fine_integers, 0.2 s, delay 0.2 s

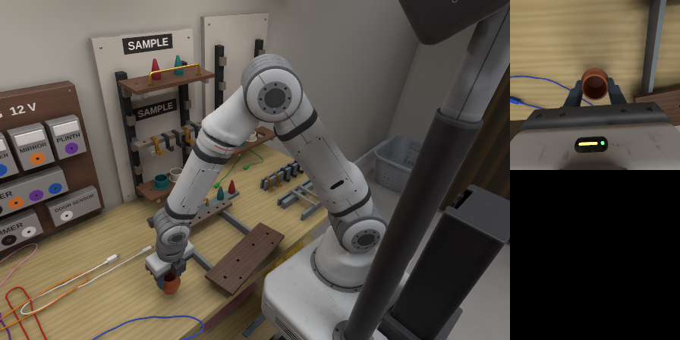R 352 352 69, 18 1 -98, 9 -100 0, 45. Base. Camera -169 586 793, 59 -59 -55, -67 -74 8
35178,35230,6862,-31204,-1361,-2761,4465,0,0,0

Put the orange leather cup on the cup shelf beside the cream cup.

39015,27320,8750,-31216,-1337,-2747,4093,2,0,-5
